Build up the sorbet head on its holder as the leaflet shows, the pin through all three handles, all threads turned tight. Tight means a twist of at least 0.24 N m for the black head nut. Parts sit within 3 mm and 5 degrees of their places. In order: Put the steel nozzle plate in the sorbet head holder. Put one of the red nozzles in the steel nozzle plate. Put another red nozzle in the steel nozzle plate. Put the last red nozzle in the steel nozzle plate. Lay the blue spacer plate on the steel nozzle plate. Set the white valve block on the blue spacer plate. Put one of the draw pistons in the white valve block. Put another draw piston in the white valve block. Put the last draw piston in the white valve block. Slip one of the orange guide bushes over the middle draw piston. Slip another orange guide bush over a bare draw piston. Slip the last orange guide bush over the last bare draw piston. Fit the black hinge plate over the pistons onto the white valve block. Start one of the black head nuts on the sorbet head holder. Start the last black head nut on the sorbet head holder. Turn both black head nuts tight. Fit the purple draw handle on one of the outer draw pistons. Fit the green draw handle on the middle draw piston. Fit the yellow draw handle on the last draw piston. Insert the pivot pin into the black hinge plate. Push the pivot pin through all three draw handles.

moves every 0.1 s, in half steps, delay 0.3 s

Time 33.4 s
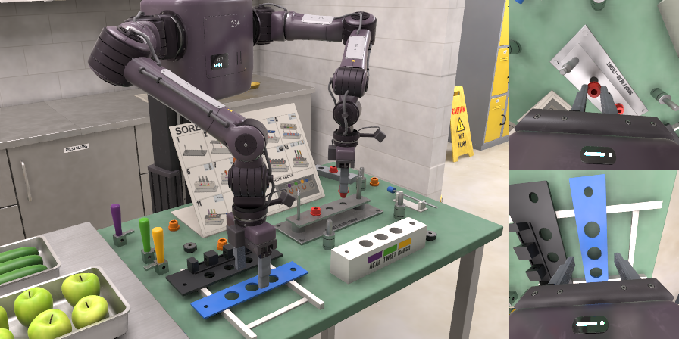C521 R496638461500600500558500418074e436527478 L558629551500600500483500401023e575530616

L499524504
L499526504
L501520502e495508491
Re506502498 L499518503e496504493
L499516503
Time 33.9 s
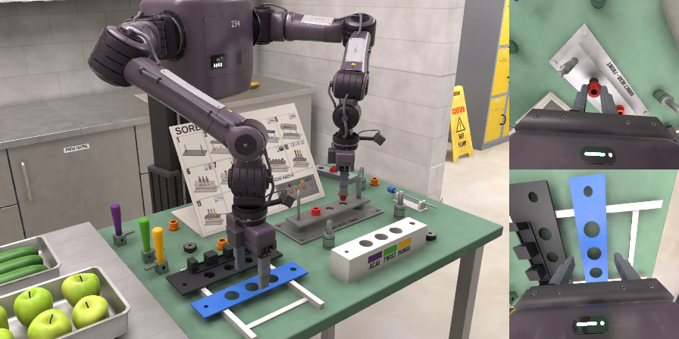C521 R496638461500600501558500418074e436527478 L558632551500600500483500401023e575531616

L499516504
L501512502
hold
hold
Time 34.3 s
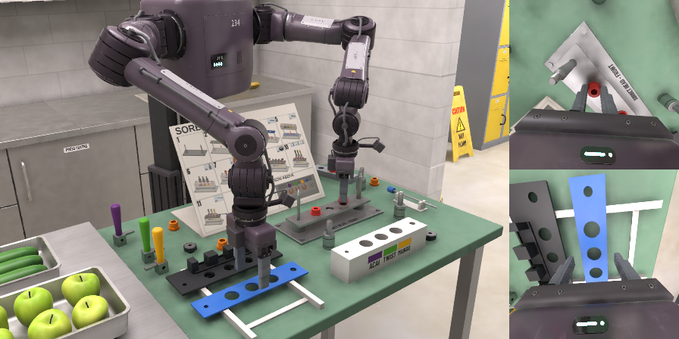C521 R496638461500600500558500418074e436527478 L558636551500600500483500401023e574533615

L499502504
hold
L499502504500500500513
hold
hold
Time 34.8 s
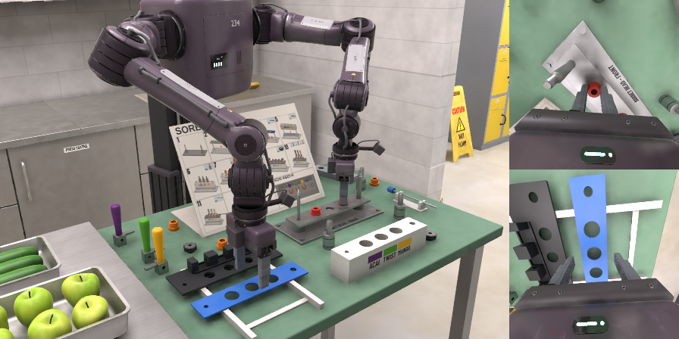C521 R496638461500600501558500418074e436527478 L558638551500600500483500401023e574534614

hold
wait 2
L499486503
L499464504
L501452523500500500506
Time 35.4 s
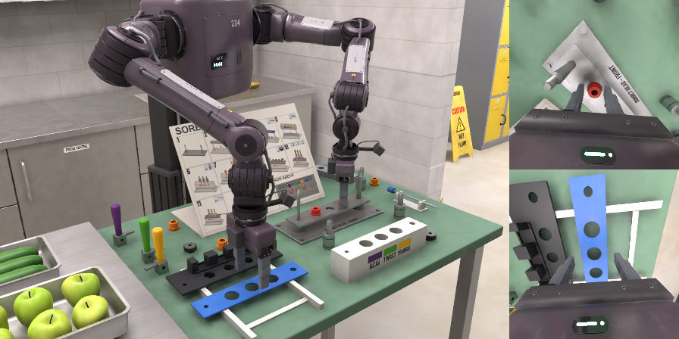C521 R496638461500600501558500418074e436527478 L558639551500600500483500401036e574534614

L503458556
L507476586
L508494603
L508504609e511490591
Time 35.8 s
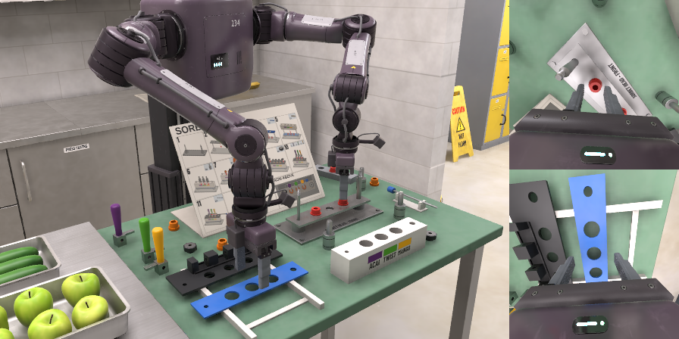C521 R496638461500600501558500418074e436527478 L558634552500600500483500401036e575531617

L508506607
L507506605
L506508608
L506508608
